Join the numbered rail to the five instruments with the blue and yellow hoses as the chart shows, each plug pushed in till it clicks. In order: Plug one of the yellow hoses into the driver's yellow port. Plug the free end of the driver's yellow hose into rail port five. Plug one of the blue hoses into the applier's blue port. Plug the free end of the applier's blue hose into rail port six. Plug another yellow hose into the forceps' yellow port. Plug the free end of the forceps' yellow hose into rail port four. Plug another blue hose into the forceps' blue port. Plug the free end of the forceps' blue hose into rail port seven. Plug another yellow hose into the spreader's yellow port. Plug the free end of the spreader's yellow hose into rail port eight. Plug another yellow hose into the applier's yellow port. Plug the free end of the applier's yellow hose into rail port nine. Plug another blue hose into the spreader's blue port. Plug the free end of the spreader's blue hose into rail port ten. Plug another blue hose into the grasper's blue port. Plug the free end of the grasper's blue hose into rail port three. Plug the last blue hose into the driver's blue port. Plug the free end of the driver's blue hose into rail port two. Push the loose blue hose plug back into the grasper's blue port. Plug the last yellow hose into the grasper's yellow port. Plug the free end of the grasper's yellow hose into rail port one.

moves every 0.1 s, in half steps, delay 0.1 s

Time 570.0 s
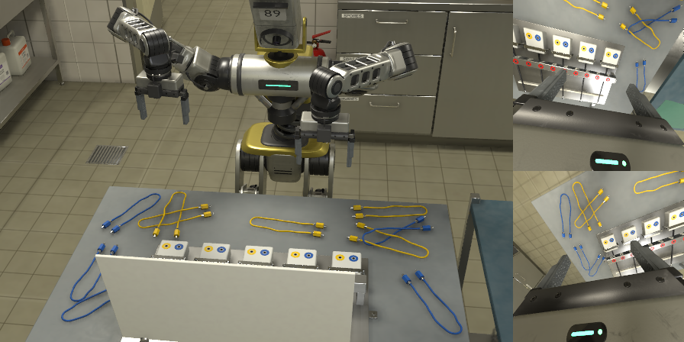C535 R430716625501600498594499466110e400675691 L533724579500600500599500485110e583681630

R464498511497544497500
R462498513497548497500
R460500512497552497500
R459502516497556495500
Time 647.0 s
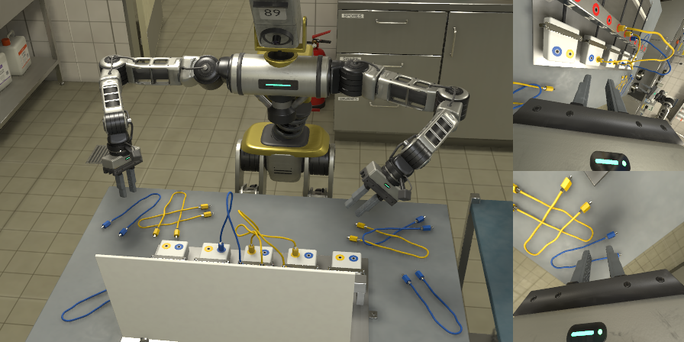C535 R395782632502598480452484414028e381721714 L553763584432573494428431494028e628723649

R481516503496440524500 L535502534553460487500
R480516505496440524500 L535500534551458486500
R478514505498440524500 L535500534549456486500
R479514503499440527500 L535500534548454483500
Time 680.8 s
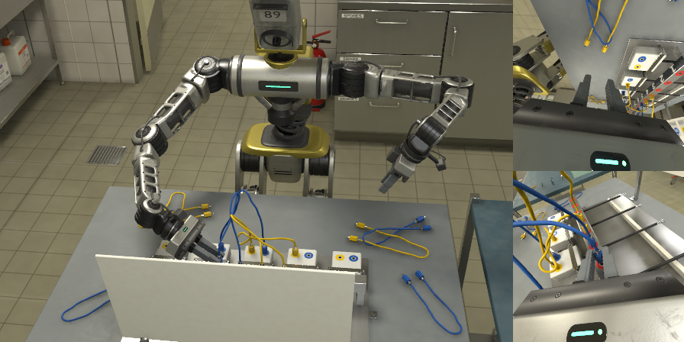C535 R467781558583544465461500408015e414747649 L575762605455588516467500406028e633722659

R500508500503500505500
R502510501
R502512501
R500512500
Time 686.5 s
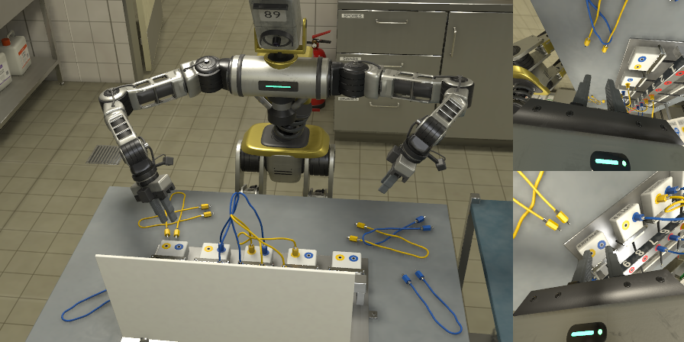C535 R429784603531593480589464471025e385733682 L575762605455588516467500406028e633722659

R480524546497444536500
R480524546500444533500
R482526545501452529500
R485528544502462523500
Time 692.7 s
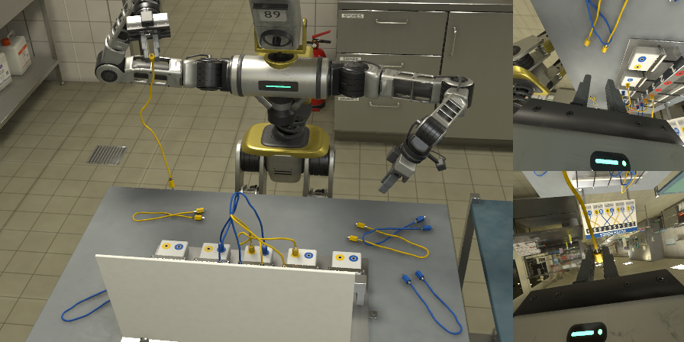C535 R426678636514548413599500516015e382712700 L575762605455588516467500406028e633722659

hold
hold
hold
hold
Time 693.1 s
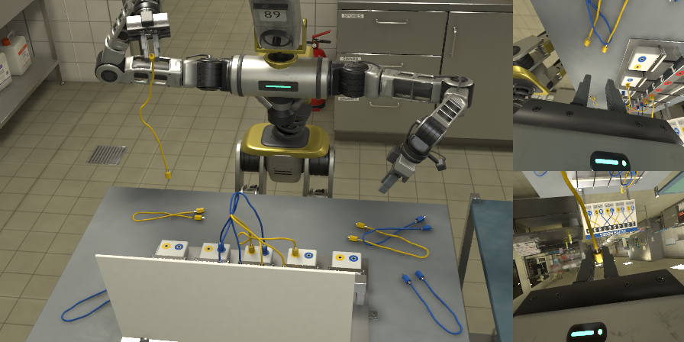C535 R426678636514548413599500516015e382712700 L575762605455588516467500406028e633722659

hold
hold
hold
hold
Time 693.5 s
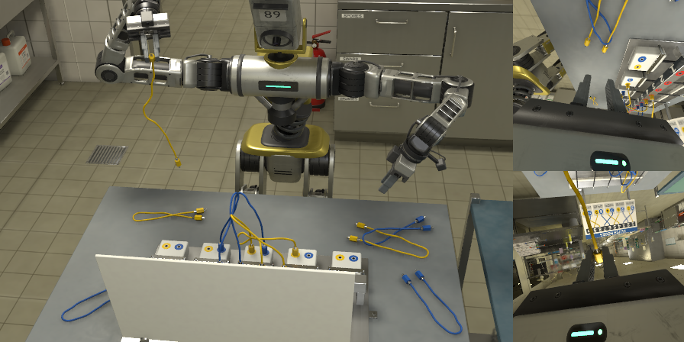C535 R426678636514548413599500516015e382712700 L575762605455588516467500406028e633722659

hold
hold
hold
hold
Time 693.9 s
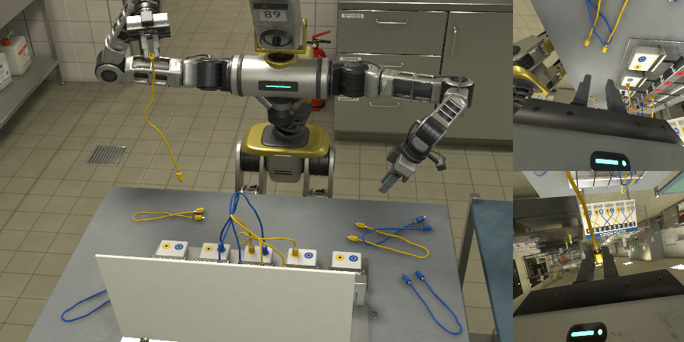C535 R426678636514548413599500516015e382712700 L575762605455588516467500406028e633722659

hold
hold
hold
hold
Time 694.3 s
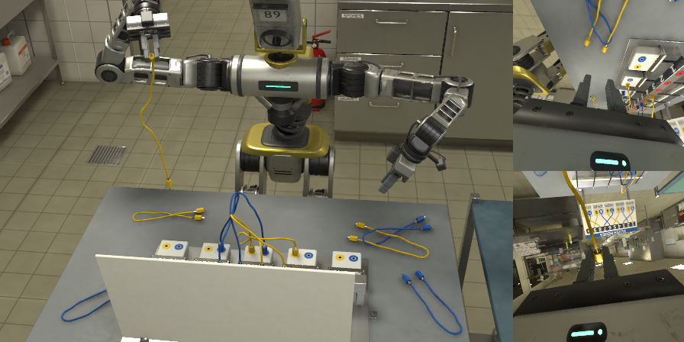C535 R426678636514548413599500516015e382712700 L575762605455588516467500406028e633722659

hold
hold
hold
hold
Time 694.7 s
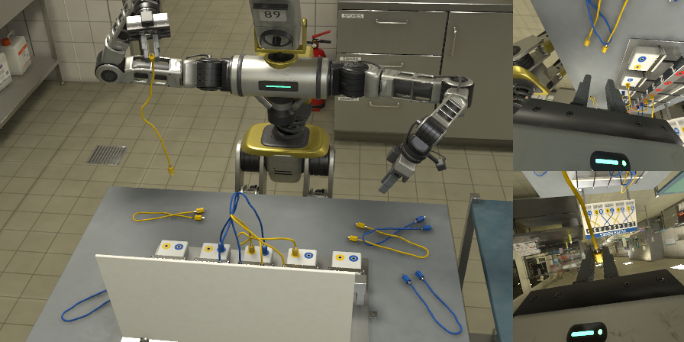C535 R426678636514548413599500516015e382712700 L575762605455588516467500406028e633722659

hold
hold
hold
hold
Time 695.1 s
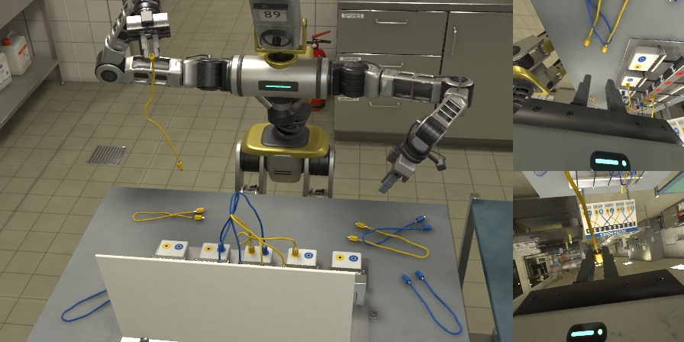C535 R426678636514548413599500516015e382712700 L575762605455588516467500406028e633722659

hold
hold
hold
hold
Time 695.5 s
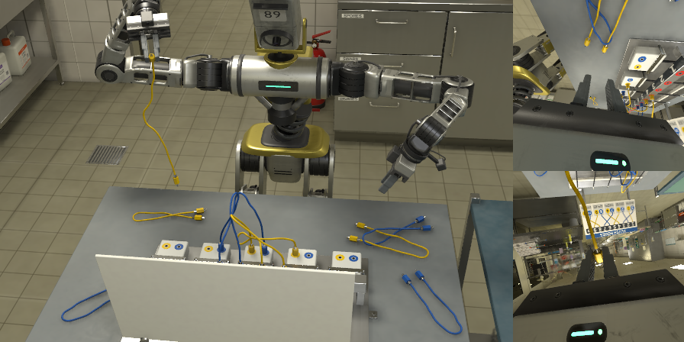C535 R426678636514548413599500516015e382712700 L575762605455588516467500406028e633722659

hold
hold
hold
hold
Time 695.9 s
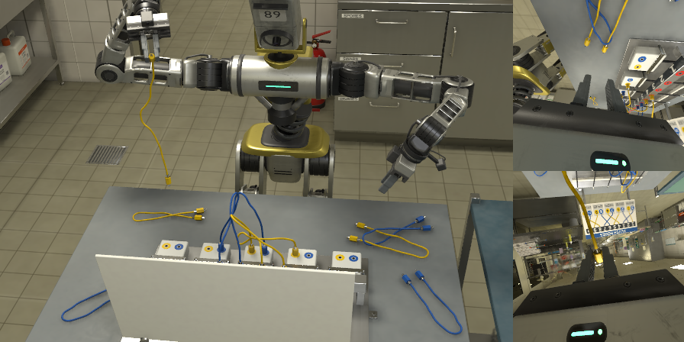C535 R426678636514548413599500516015e382712700 L575762605455588516467500406028e633722659

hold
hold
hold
R499508498502502492500
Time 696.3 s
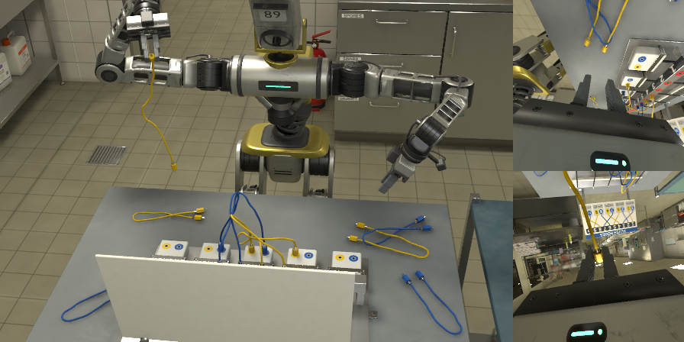C535 R426678636514548413599500516015e382712700 L575762605455588516467500406028e633722659

R497520495503506482500
R496536491504510470500
R493550486507514458500
R492562482510516447500
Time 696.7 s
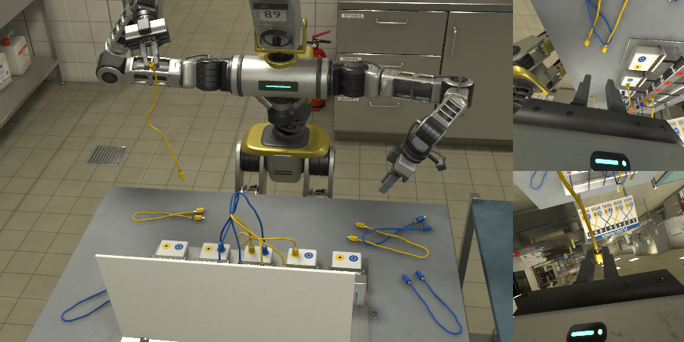C535 R425685634518547414597477508015e381717709 L575762605455588516467500406028e633722659

R491570479511518441500
R490572481514518438500
R490572481516518438500
R490572481518518439500e515512555
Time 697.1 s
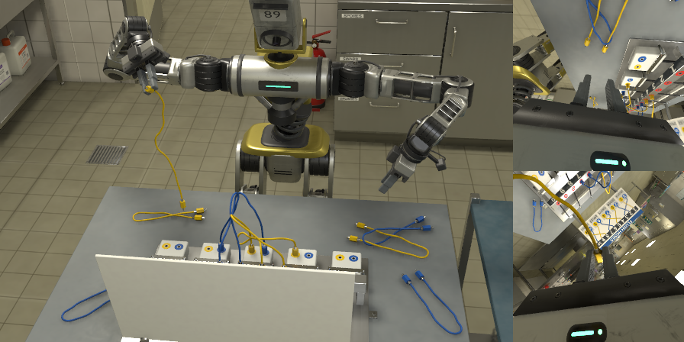C535 R423701629528545415576436491015e384722727 L575762605455588516467500406028e633722659

R490572481518518439500e513510545
R491572479519518441500e511506538
R492570482521518441500e509500527
R494570482521518441500
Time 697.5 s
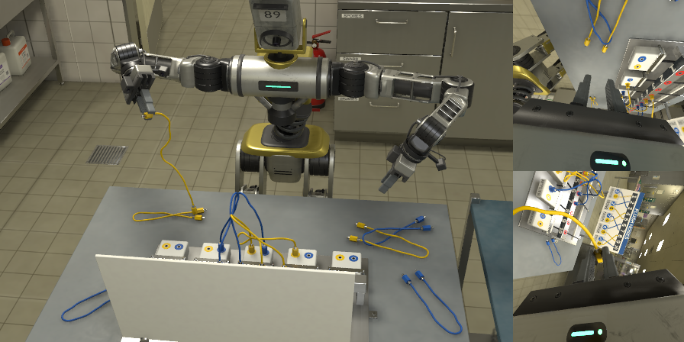C535 R421717625537543417537412471015e386723735 L575762605455588516467500406028e633722659

R494570482523516444500
R496570484525516444500
R496572484527516443500
R498574485527514443500
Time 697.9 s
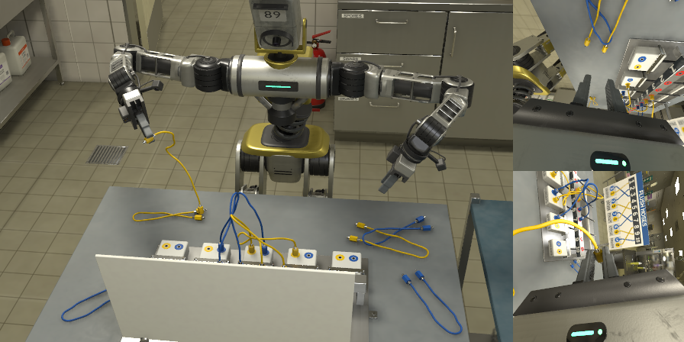C535 R420733621545540420492413452015e387722736 L575762605455588516467500406028e633722659

R498574483529514443500
R496572483531514444500
R498572485531514444500
R498574485533514444500
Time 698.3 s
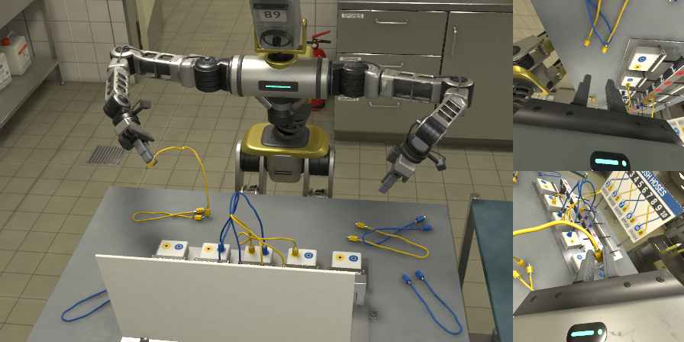C535 R420749617554536424452438438016e385723731 L575762605455588516467500406028e633722659

R498574485535512445500
R498576483536512447500
R496576483535510451500
R497578479529508460500
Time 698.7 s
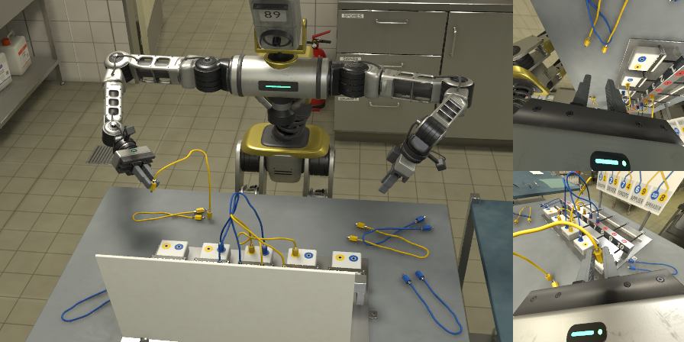C535 R419766614561533428429481432016e382724721 L575762605455588516467500406028e633722659

R501580473520506470500
R508572463513504483500
R517560451506504493500
R526544441
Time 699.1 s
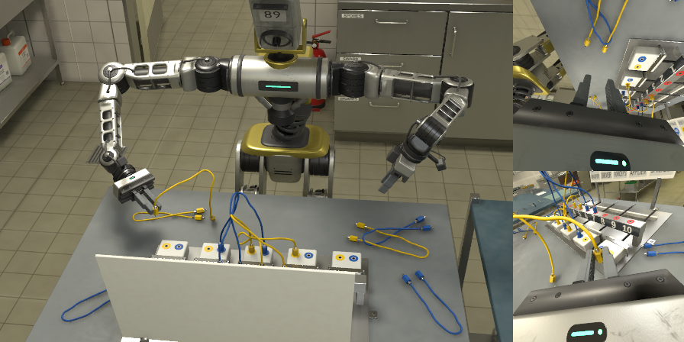C535 R421782605564531429426500433016e381727706 L575762605455588516467500406028e633722659

R529530437500500500500e505510423
R526522447e508510436
R521520460
R512520478
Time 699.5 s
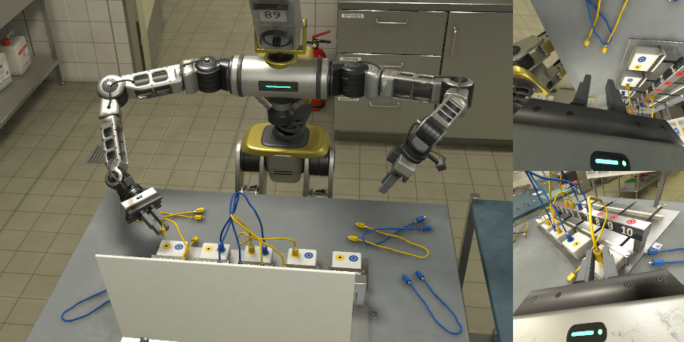C535 R427788594564531429426500433016e382731692 L575762605455588516467500406028e633722659

R504516491
R501512498
R500506500
R500502500
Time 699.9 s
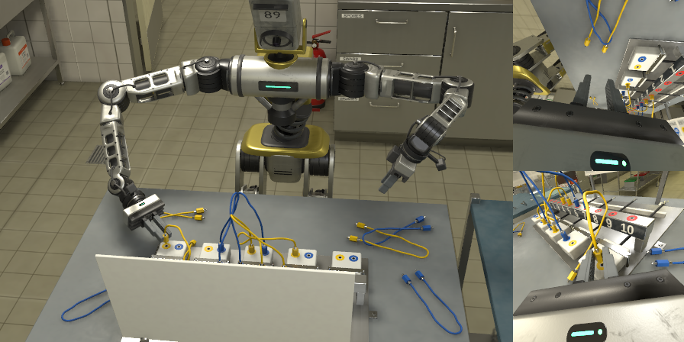C535 R427791592564531429426500433016e383732690 L575762605455588516467500406028e633722659

hold
hold
hold
R500502500499500498500
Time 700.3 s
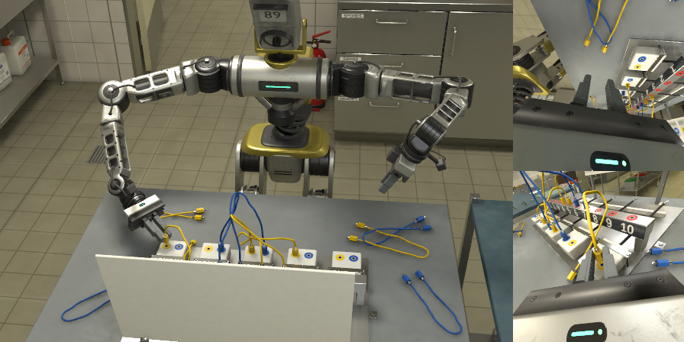C535 R427791592564531429426500433015e383732690 L575762605455588516467500406028e633722659

R501506498
R501510498499502498500
R500510500
R500510500
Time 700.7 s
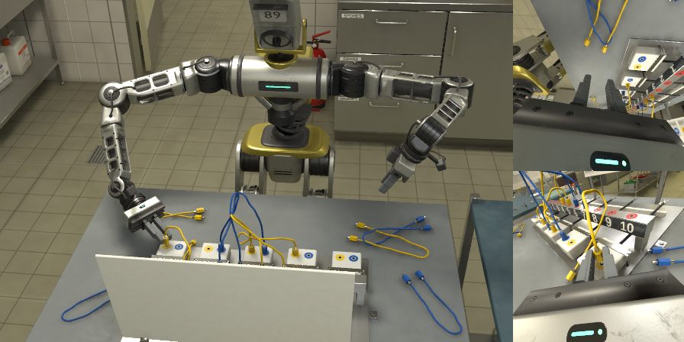C535 R427792592564529428425500434016e383734689 L575762605455588516467500406028e633722659

R500510500
R500514500
R500516500
R500518500
